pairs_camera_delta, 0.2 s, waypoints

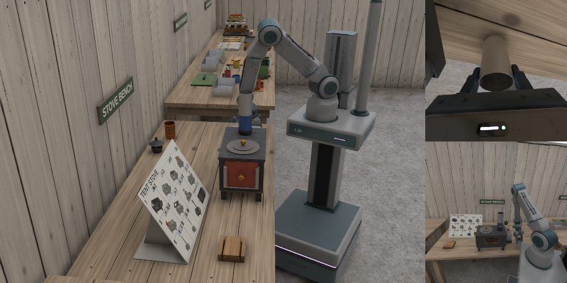R 233 -25 2060, 34 80 48, -25 -42 87, 59. Base. Camera 1625, -2 -90 -43

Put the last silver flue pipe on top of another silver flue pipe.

position x=+0 y=-7 z=-3 rotation rx=-0.1 ry=+0.0 rz=+0.0 grip=-10 | base forward=+0 left=+0 turn_left=+0.0
